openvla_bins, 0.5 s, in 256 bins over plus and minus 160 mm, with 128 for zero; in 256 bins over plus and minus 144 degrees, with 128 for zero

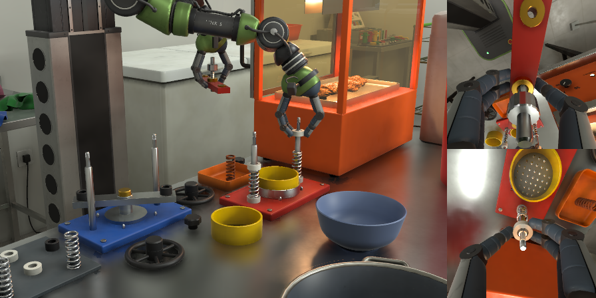R 181 -45 1318, 0 96 29, -95 -9 30, 21, tips 0 -19 145, 12 19 146, -12 19 146. L -34 -194 1592, 0 96 29, 95 -10 31, 29, tips 0 25 145, 12 -21 145, -12 -22 146. Base. Camera 488, 0 -96 -29

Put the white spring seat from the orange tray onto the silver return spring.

128 152 135 128 128 128 12 128 128 128 128 128 128 128 128 128 128 128 128 128 128 128 29 128 128 128 128 128 128 128 128 128 128 128 128
